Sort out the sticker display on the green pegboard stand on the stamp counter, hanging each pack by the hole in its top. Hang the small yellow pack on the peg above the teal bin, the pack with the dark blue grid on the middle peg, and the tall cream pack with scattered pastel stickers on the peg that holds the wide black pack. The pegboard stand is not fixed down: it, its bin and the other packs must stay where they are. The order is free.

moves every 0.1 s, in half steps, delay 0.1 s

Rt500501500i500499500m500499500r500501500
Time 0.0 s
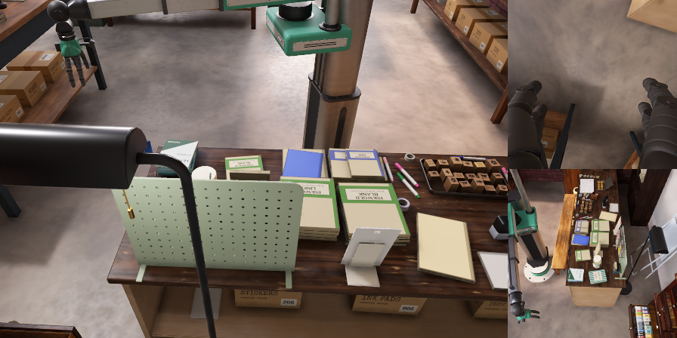C543 R325677586500600500521500402126t518426647i518574647m482574647r482426647e349616594

R502500487499502502500t500509500i500491500m500491500r500509500
R506500467494504505500t500512500i500488500m500488500r500512500
R511498444490506507500t500511500i500489500m500489500r500511500
R517498426486508509500t500508499i500490499m500490499r500510499
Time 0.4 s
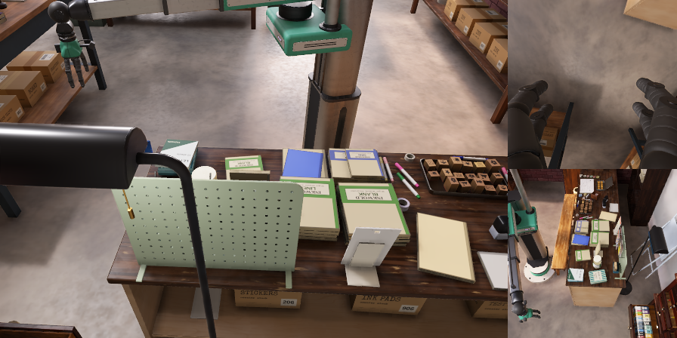C543 R326677579497600496519497402108t518438647i518562647m482562647r482438647e352616590

R522496412480510510500t500506500i500489500m500489500r500511500
R527494401477510511500t500505500i500489500m500489500r500511500
R531490399477512511500t500506500i500495500m500495500r500505500
R534488399477514508500t500507500i500496500m500496500r500504500
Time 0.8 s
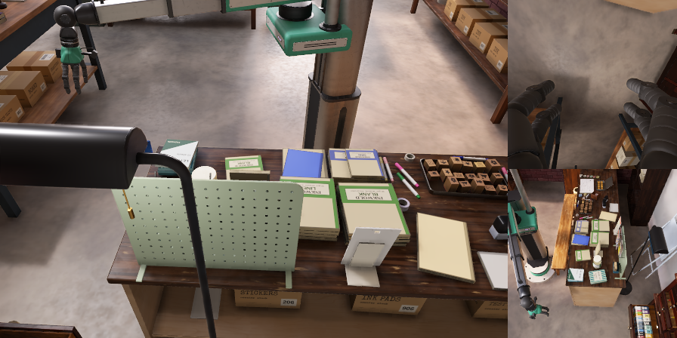C543 R332676558488597481511483402089t518445647i518551647m482551647r482449647e362616579

R536486400475514507500t500508500i500496500m500496500r500504500
R540484401475512507500t500501500i500492500m500492500r500508500
R544482401475512504500t500512500i500475497m500475497r500525497
R546480405474514501500t500502500i500499500m500499500r500501500
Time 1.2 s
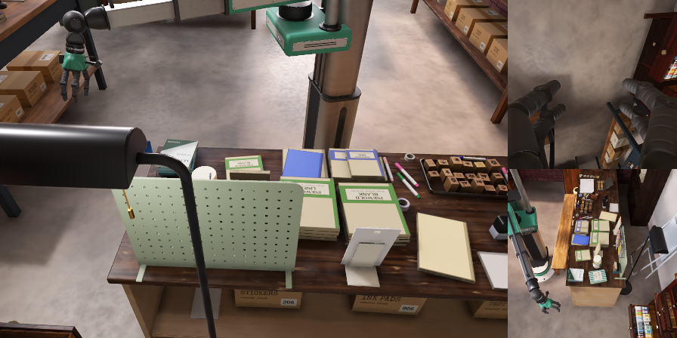C543 R340672535481592465503465406073t518452647i518541647m482541647r482459647e374616568

R548478406473514500500t500512499i500489499m500489499r500511499
R551476409473514500500t500497500i500512501m500512501r500488501
R555474411472514497500
R558474413472514494500t500494500
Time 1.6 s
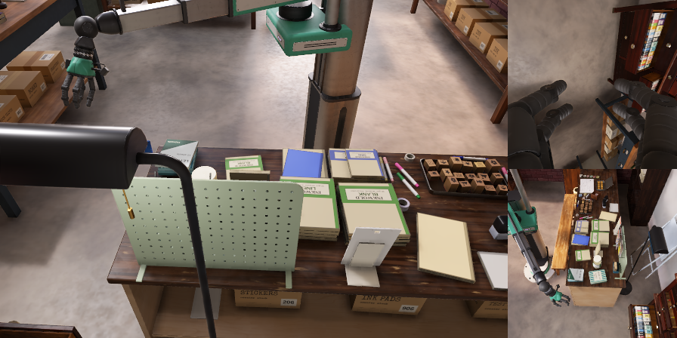C543 R352667514477583450492447415070t518456647i518542647m482542647r482458647e387616558

R560472417472514494500
R564470418473514493500
R568468421473512490500
R568468423471512489500
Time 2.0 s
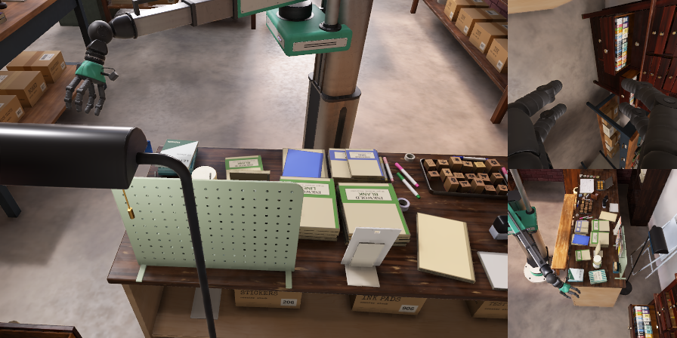C543 R366661496475573436480432430076t518454646i518546647m482546647r482454647e401616549

R570468427471514486500
R576466429472514484500
R578464433472512484500
R579464436471512482500
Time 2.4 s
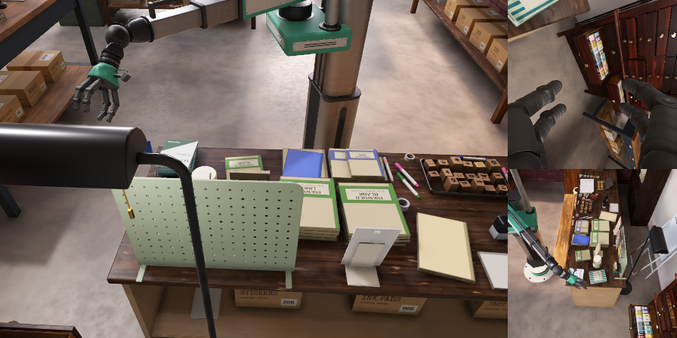C543 R382653479475561425465422448076t518454646i518546647m482546647r482454647e416616542

R582466438471512479500
R584466442471512479500
R585464448472510477500
R586466453473510476500
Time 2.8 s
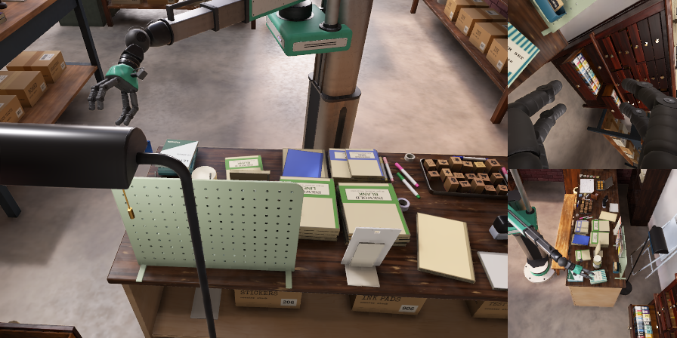C543 R401645466477547415448420469076t518454646i518546647m482546647r482454647e432616537

R586466456476508472500
R587466459476508472500
R585468465477508471500
R587470469478506469500
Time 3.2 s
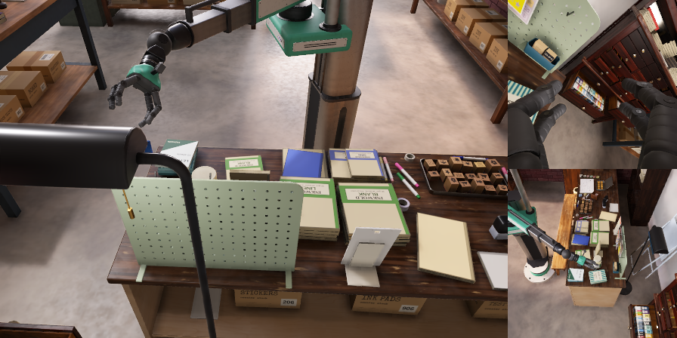C543 R420638457480536409430429488076t518454646i518546647m482546647r482454647e448616533

R587470472478506469500
R585472475481504469500
R585474478481502469500
R585474482482502467500
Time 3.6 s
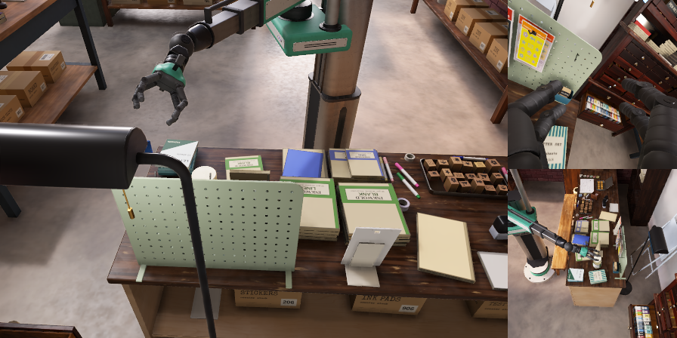C543 R439632451484526405415447500076t518454646i518546647m482546647r482454647e463616531

R585476485483502465500
R585478488485502467500
R586480491486500465500
R586482493487498463500
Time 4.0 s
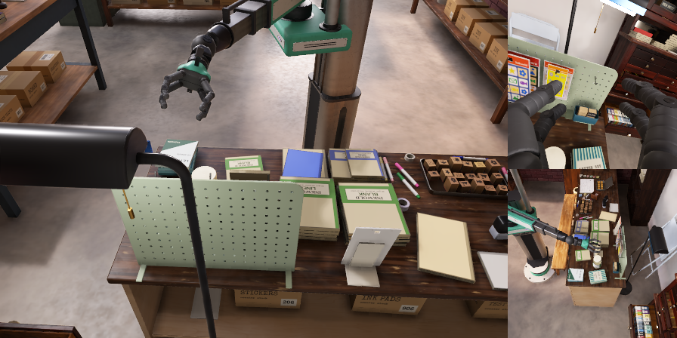C543 R458627449488518402404472507076t518454646i518546647m482546647r482454647e478616531

R580484496489498467500
R571486497491498471500
R558488498493496475500
R544492500496496482500
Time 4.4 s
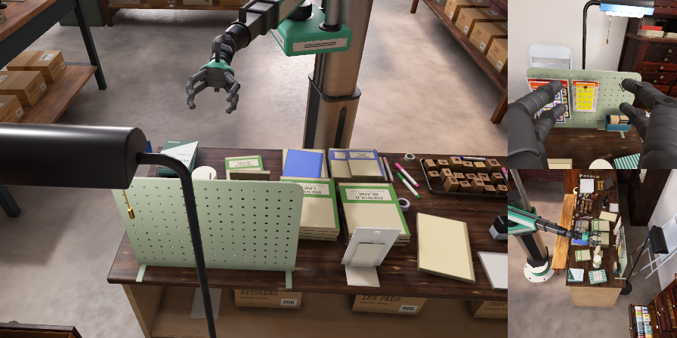C543 R474624448493513401400495507076t518454646i518546647m482546647r482454647e489616531

R527496500498498489500
hold
R500498500
hold
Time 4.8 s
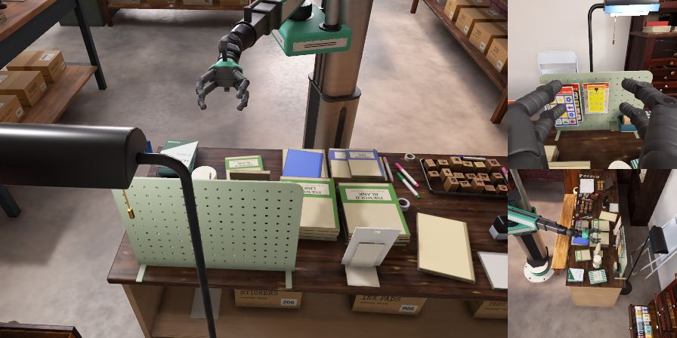C543 R478623448494512401400500506076t518454646i518546647m482546647r482454647e491616532

hold
R500504500
R500512500e500510500
R500524500e500524500
R500538500e500536500
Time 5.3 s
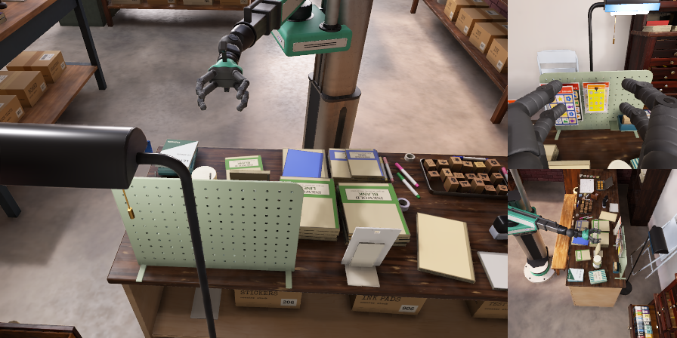C543 R478625448494512401400500506076t518454646i518546647m482546647r482454647e491618532

R500546500e498542499
R500554500e498544499
R500554500e498544499
R500550500e498544499
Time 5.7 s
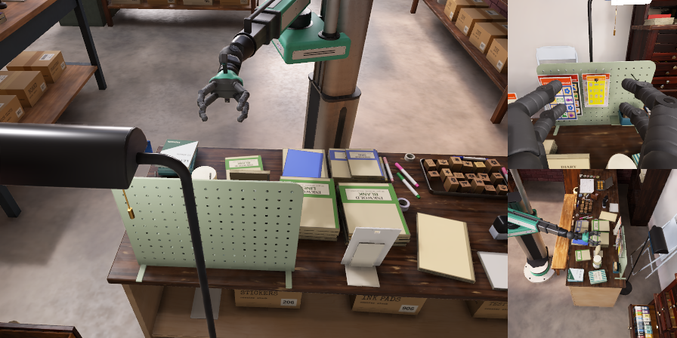C543 R478635448494514401400500506076t518454646i518546647m482546647r482454647e491628532

R500550500e498542499
R500550500e498542499
R500550500e498544499
R500548500e500542500
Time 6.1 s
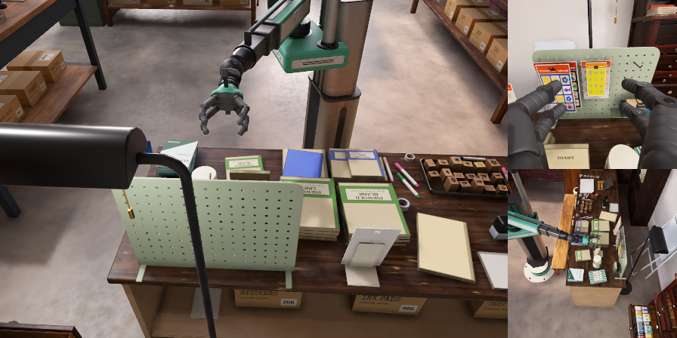C543 R478646448494514401400500506076t518454646i518546647m482546647r482454647e491638532

R500548500e498544499
R500548500e498542499
R500546500e498544499
R500548500e498542499
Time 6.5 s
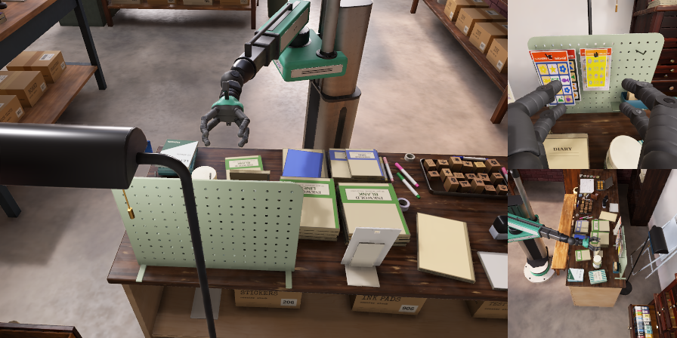C543 R478656448494514401400500506076t518454646i518546647m482546647r482454647e491648532

R500550500e498544499
R500544500e500544500
R500532500e499542502
R500520500e499526502
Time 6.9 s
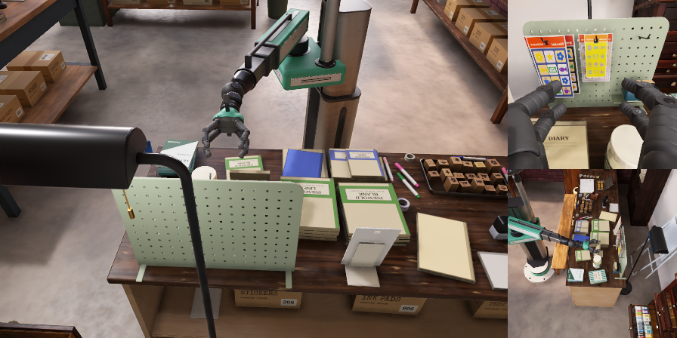C543 R478665448494513401400500506076t518454646i518546647m482546647r482454647e491658532

hold
hold
R498498486
R497496470497500500500
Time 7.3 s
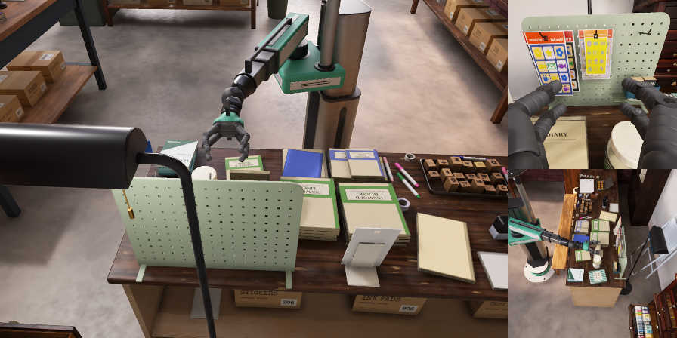C543 R478666448494512401400500506076t518454646i518546647m482546647r482454647e491659531

R494496454
R491494441497500500500
R490492426496500499500
R490490419494500501500
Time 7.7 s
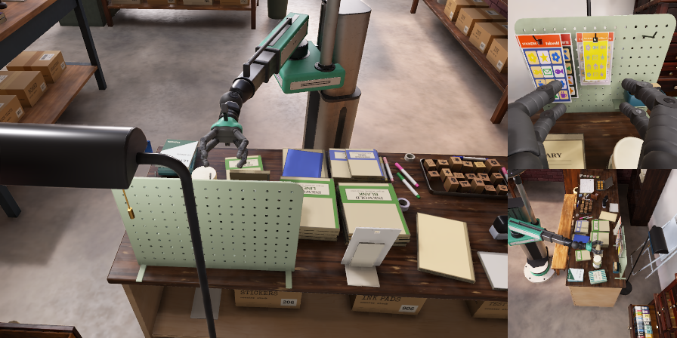C543 R476665436494510401400500506076t518454646i518546647m482546647r482454647e489659518

R489490413494498501500
R488492415
R489492423496500499500
R492492433
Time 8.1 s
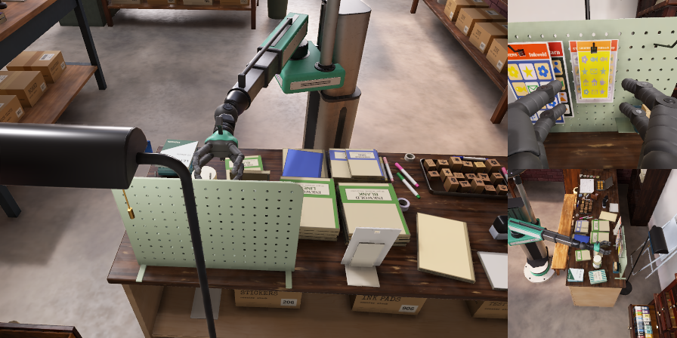C543 R474663418495507400400500505076t518454646i518546647m482546647r482454647e485659500

R495496439497500500500
R497498443
R498498454
R497500466
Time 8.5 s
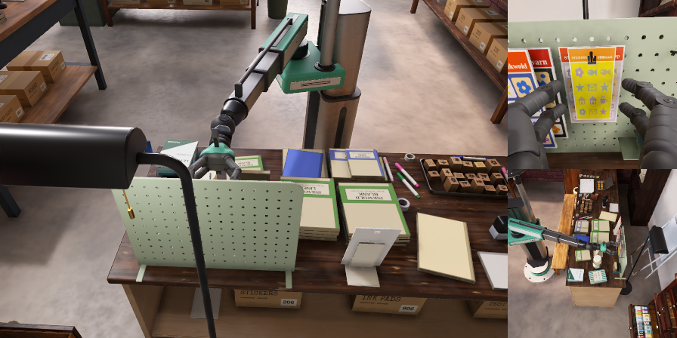C543 R472662404495506400400500505076t518454646i518546647m482546647r482454647e484659488

R499500474
R500500480
R500500490
hold
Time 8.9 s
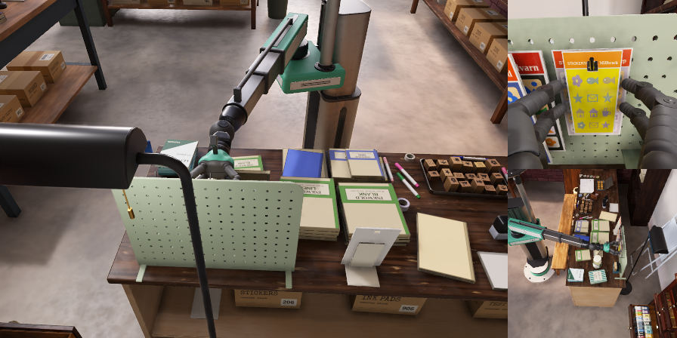C543 R472662399495506400400500505076t518454646i518546647m482546647r482454647e484659484

hold
Rt500505500i500495500m500495500r500505500
hold
Rt500505500
Rt500505500i500495500m500495500r500505500
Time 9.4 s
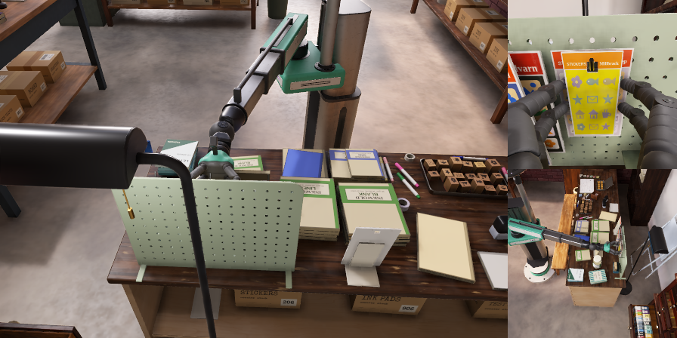C543 R472662399495506400400500505069t518458647i518542647m482542647r482458647e484659484

Rt500505500i500495500m500495500r500505500
Rt500505500i500495500m500495500r500505500
Rt500500501i500499500m500500499r500500499
Rt500501500i500498500m500498500r500502500
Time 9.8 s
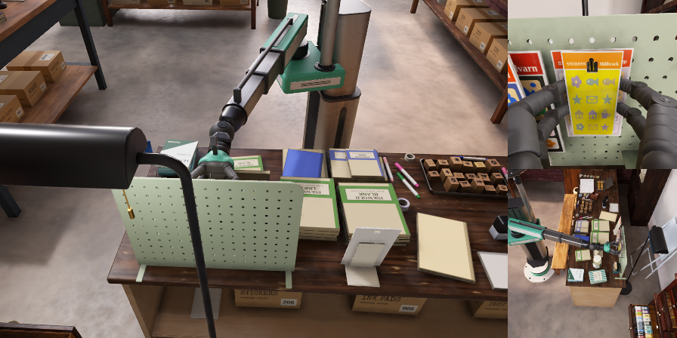C543 R472662399495506400400500505061t518462647i518539647m482539647r482461647e484659484

hold
Ri500499499r500502500
hold
Ri500499500
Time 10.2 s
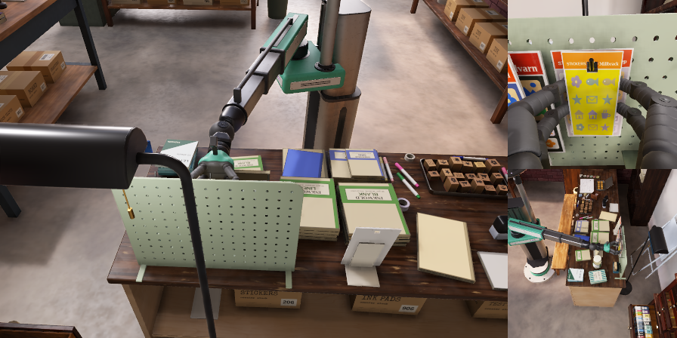C543 R472662399495506400400500505061t518462647i518539647m482539647r482461647e484659484

hold
R500498503
R501496508497500500500i500498500
R501496516
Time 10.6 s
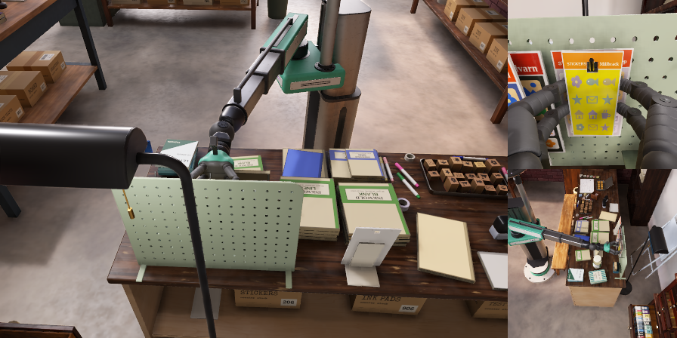C543 R472662399495505400400500505061t518462647i518539647m482539647r482461647e484659485

R500498520
R501498518
R501496516497500500500
R501494513
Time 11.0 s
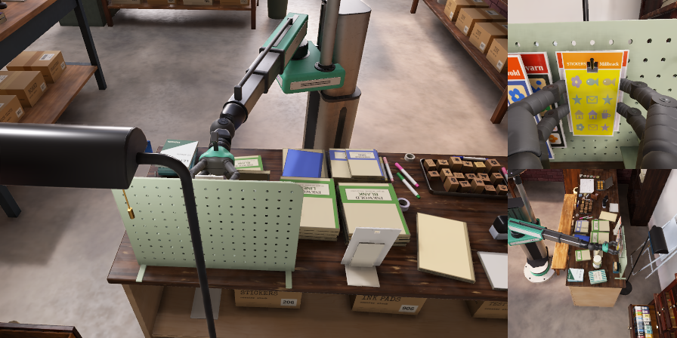C543 R473661403495504400400500505061t518462647i518539647m482539647r482461647e484659489

R502492511496500499500
R500490510494500501500
R500492510
R500494517497500500500
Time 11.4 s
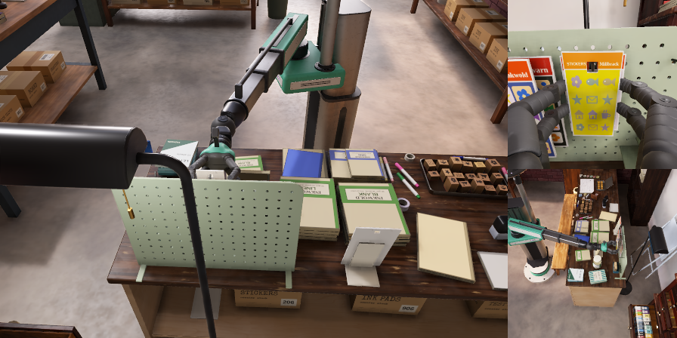C543 R473660406495501400400500505061t518462647i518539647m482539647r482461647e484659491

R502494528496500499500
R487496532
R466500527
R443504518502498501500
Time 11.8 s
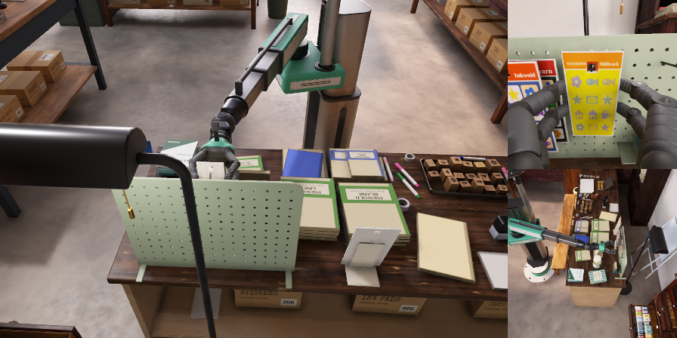C543 R471658412495499400400500505061t518462647i518539647m482539647r482461647e482659497

R423506511
R412506505502498501500
R410506504503498502500
R420506504
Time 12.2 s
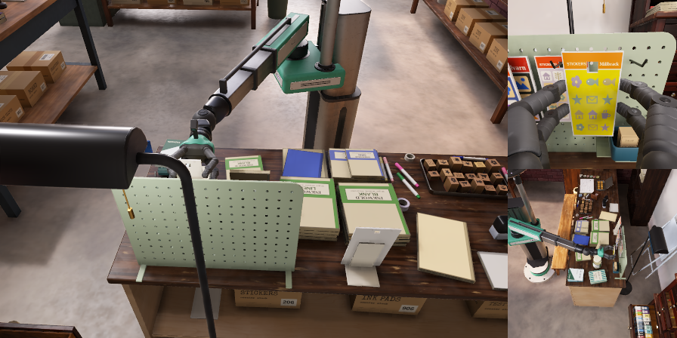C543 R454660414496501400400499504061t518462647i518539647m482539647r482461647e465659498

R436506500503500500500
R456504493
R472502484
R487500483
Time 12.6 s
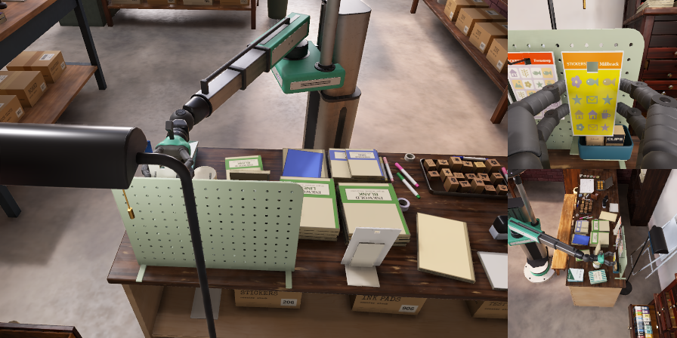C543 R441661413497503400400499503061t518462647i518539647m482539647r482461647e455659496

hold
hold
hold
hold
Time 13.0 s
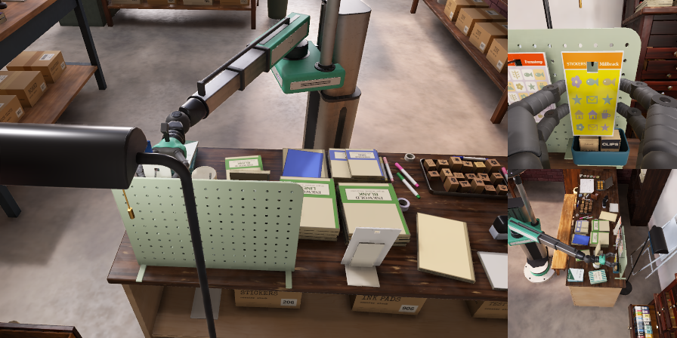C543 R440661412497503400400499503061t518462647i518539647m482539647r482461647e454659495

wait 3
R501496498
R501486498e498488499
R500478500e498478499
R499480502e497480500
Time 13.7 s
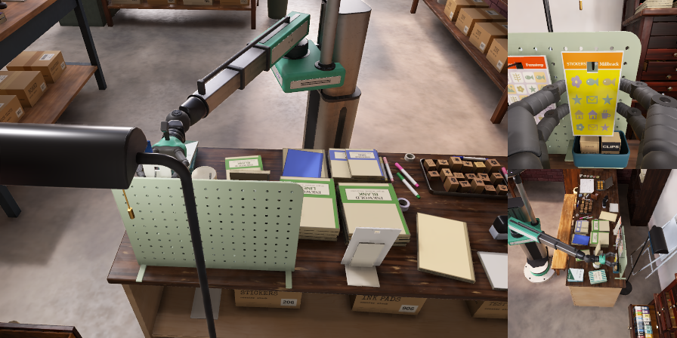C543 R440658411497503400400499503061t518462647i518539647m482539647r482461647e454656495

hold
hold
hold
hold
R500504490502500501500
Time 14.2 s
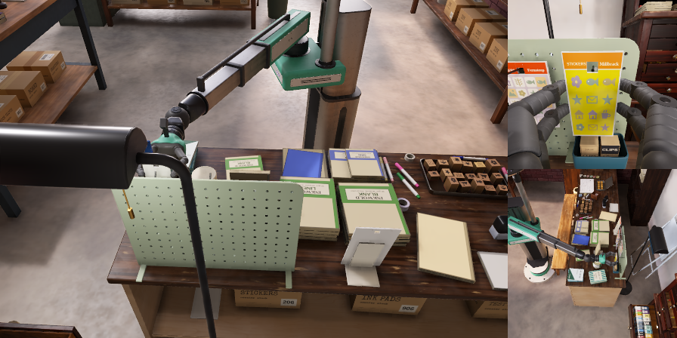C543 R440657412497503400400499503061t518462647i518539647m482539647r482461647e454655495

R499510482504500501500
R499512482506500499500
R499510487506500499500
R500510490504500501500
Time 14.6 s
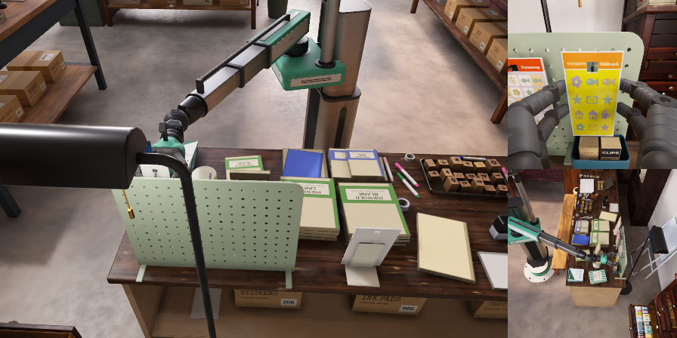C543 R440659408497506400400498503061t518462647i518539647m482539647r482461647e454655491

R499510492504500501500
R500510490504500501500
R501508486504500501500
R499504482
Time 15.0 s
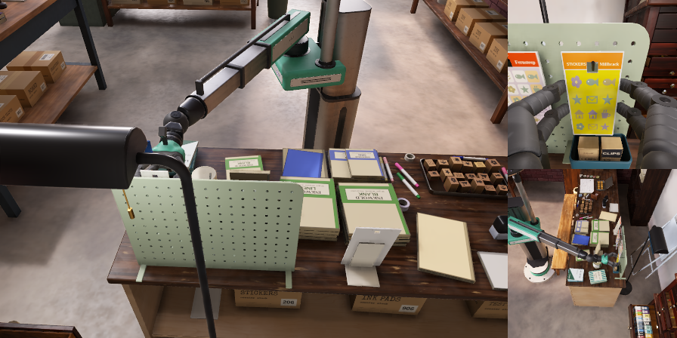C543 R440661406497509401400498503061t518462647i518539647m482539647r482461647e454655489

R498502479
R499504482503500500500
R499506487
R499504494503500500500
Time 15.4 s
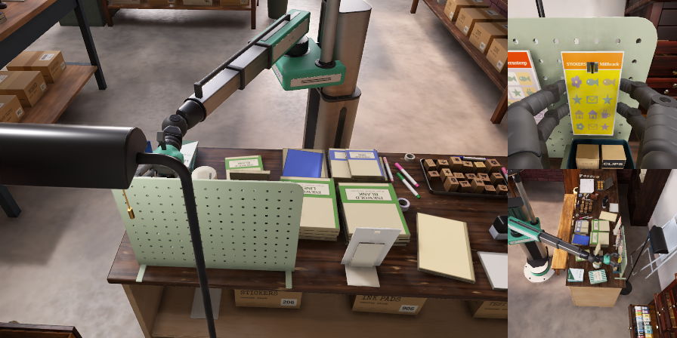C543 R439662402497511401400498503061t518462647i518539647m482539647r482461647e453655485

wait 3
Ri500499500m500499500r500501500
Rt500501500i500499500m500499500r500501500
Rt500498500i500502500m500502500r500498500
Rt500497500i500503500m500503500r500497500
Rt500495500i500505500m500505500r500495500
Rt500494500i500505500r500495500
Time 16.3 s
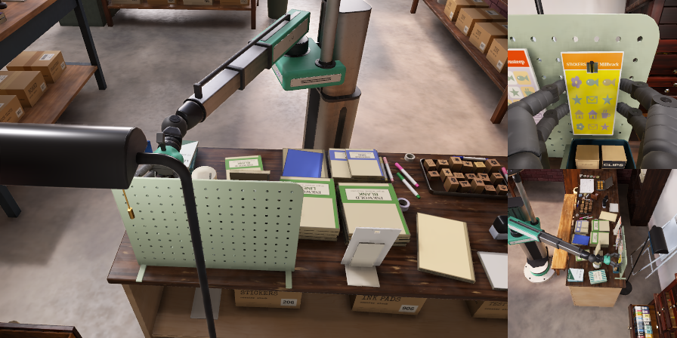C543 R439662402497511401400498503066t518459647i518541647m482542647r482458647e453655485

Rt500496500m500503500
hold
hold
hold
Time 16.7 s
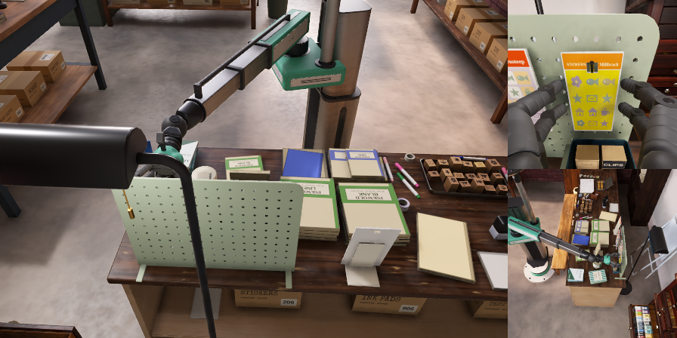C543 R439662402497511401400498503073t518455647i518545647m482545647r482455647e453655485

R502500514t500493500i500507500m500507500r500493500
R503500530t500485500i500515500m500515500r500485500
R503500547t500481500i500522500m500522500r500478500
R506500554t500486500
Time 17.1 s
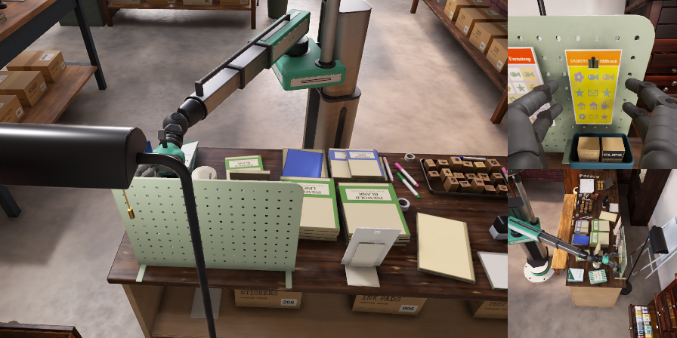C543 R440662408497512401400498503100t518442647i518558647m482558647r482441647e454655490

R521498550t500489499m500510499
R543500539
R568500519t500497500
R584500504t500501500
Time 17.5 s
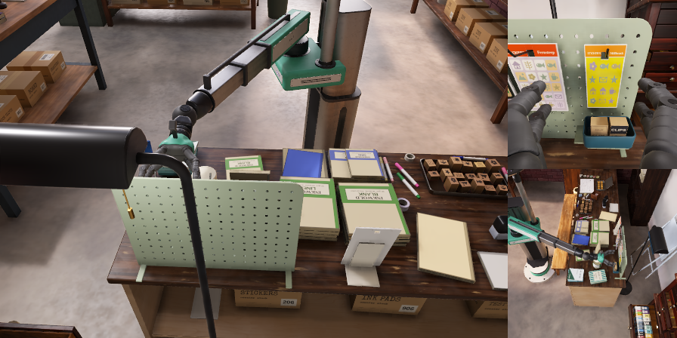C543 R449662416497511401400498503120t518431646i518567647m482568647r482432647e463655499

R596500498501502498500t500501500
R597500499
R598500497
R598500494
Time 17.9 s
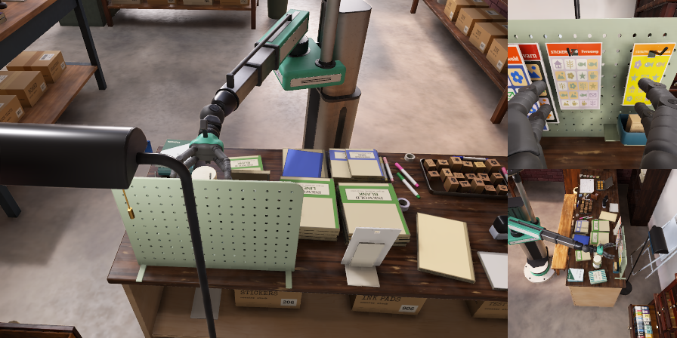C543 R470662415496512401400499504119t518432646i518568647m482568647r482432647e482655500

R600500496
R597500496498500499500
R594500496
R588500497500500500500
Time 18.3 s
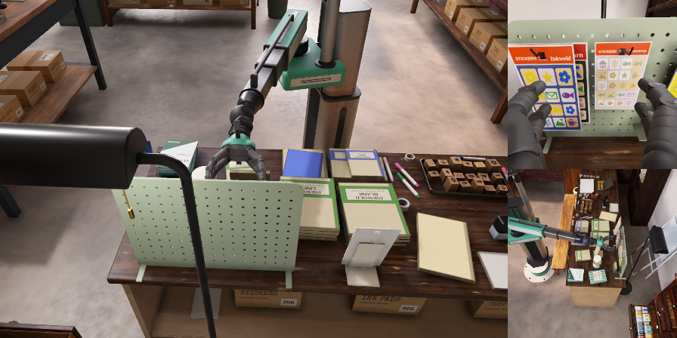C543 R492662415495511401400499505119t518432646i518568647m482568647r482432647e501655500

R576500498
R560498499501500498500
R544500497
R528500498
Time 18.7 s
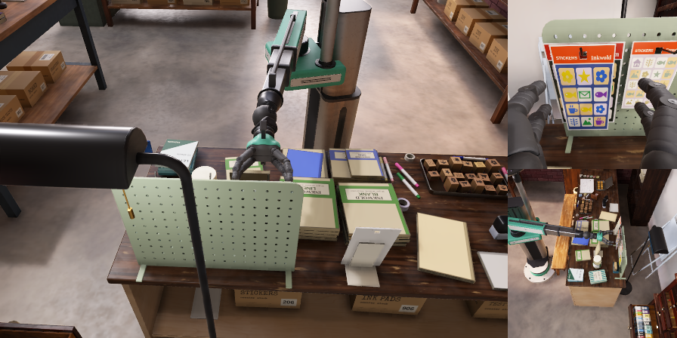C543 R505662414495511401400500505119t518432646i518568647m482568647r482432647e513655500

R514500498500500500500
hold
hold
hold
hold
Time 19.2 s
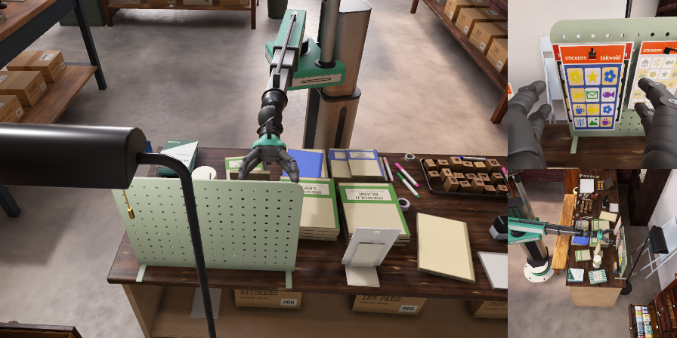C543 R507662414495511401400500505119t518432646i518568647m482568647r482432647e515655499

hold
R499502502
hold
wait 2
R500496500
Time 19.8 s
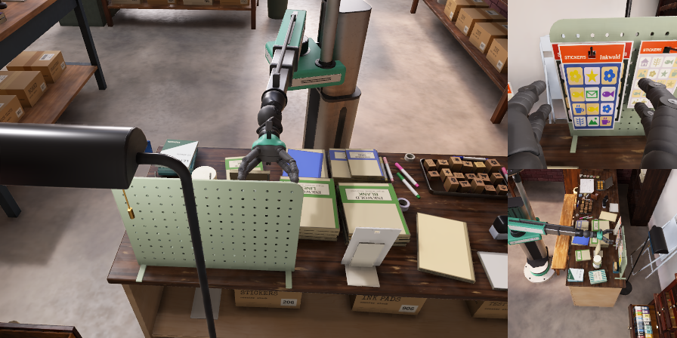C543 R507662414495512401400500505119t518432646i518568647m482568647r482432647e515655499

R500490500e500490500
R500484500e500482500
R500488500e500486500
Re500496500
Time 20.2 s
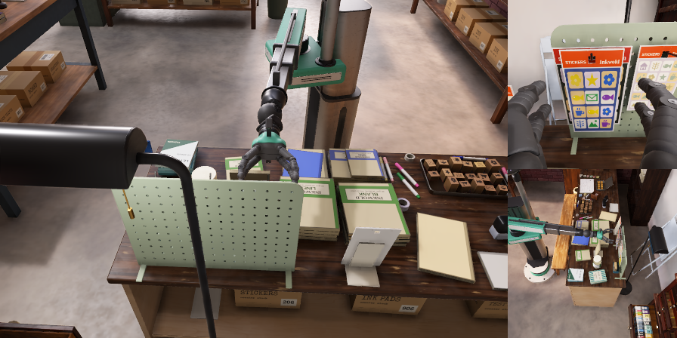C543 R507660414495511401400500505119t518432646i518568647m482568647r482432647e515653500

hold
hold
R499498484
R498498469
R498500459
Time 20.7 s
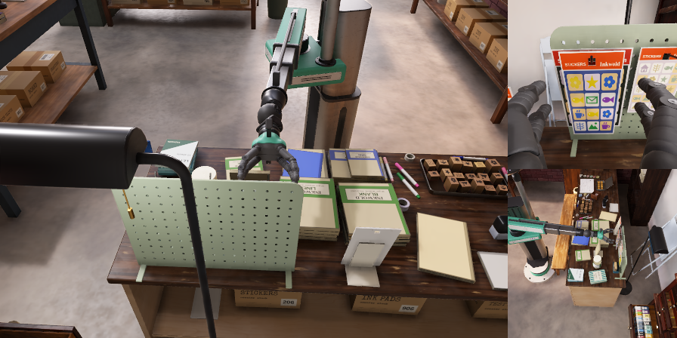C543 R507660411495511401400500505119t518432646i518568647m482568647r482432647e514653496

R497500456
R498498459
R499498467
R499498474
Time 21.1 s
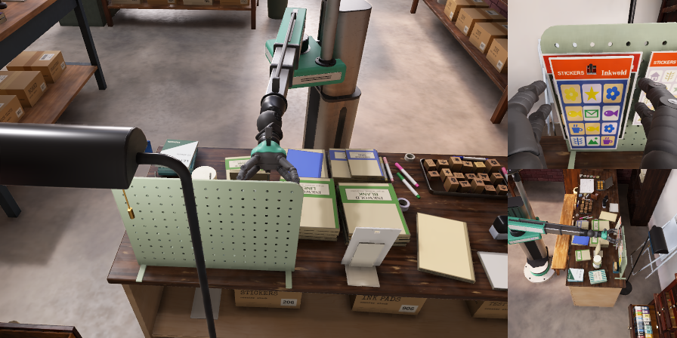C543 R506660402495511401400500505119t518432646i518568647m482568647r482432647e514653488

R498500479
R499500487
hold
hold
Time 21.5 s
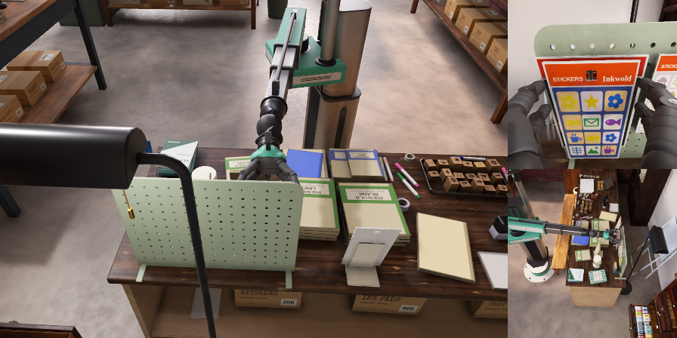C543 R506660399495511401400500505119t518432646i518568647m482568647r482432647e514653485

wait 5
Rt500505500i500496500m500495500r500504500
hold
Ri500496500m500495500r500504500
Rt500503500i500496500m500495500r500504500
Ri500496500m500495500r500504500
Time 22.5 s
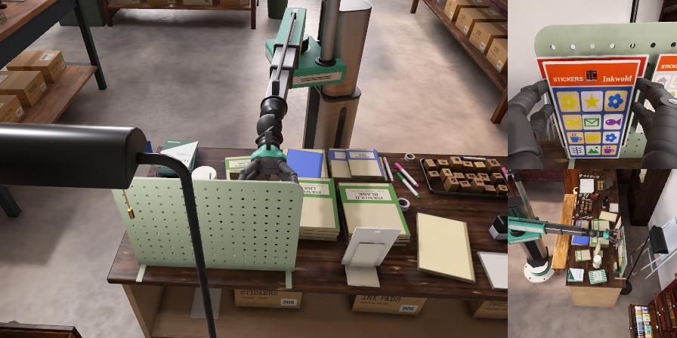C543 R506660399495511401400500505109t518438646i518563647m482562647r482437647e514653485

Rt500502500i500496500m500495500r500504500
Rt500502500i500496500m500495500r500504500
Rt500503500i500496500m500500501r500499500
Rt500502500i500496500m500501500
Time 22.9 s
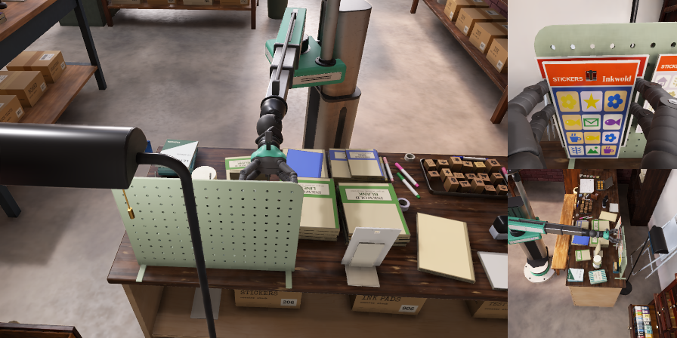C543 R506660399495511401400500505102t518440646i518558647m482559647r482440647e514653485

Rt500500501i500499500m500497500r500502500
hold
hold
Rt500501500m500498500r500501500
